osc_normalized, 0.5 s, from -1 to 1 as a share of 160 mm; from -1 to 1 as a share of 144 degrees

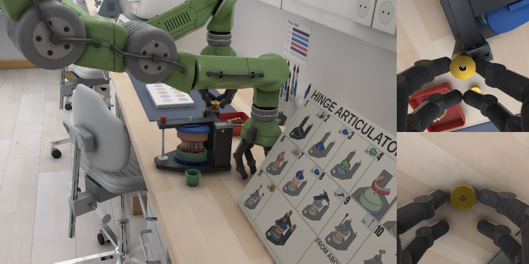R 573 -66 868, 0 0 -100, 53 -85 0, 30, tips 19 -23 147, 18 23 146, -18 23 146, -18 -24 147. L 525 125 992, 0 0 -100, -92 39 0, 19, tips 19 17 146, 18 -18 146, -18 -8 143, -18 8 143. Base. Camera 150 -924 1396, 27 87 -41, 96 -28 4

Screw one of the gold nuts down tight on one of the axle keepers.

[0.000, 0.000, 0.000, 0.000, 0.000, 0.000, 0.52, 0.000, 0.000, 0.000, 0.000, 0.000, 0.000, 0.000, 0.000, 0.000, 0.000, 0.000, 0.000, 0.062, -0.074, -0.004, 0.000, 0.002, -0.373, 0.95, 0.000, -0.013, -0.005, 0.000, 0.014, -0.007, 0.000, 0.014, -0.002, 0.000, -0.012, -0.005, 0.000, 0.000, 0.000]
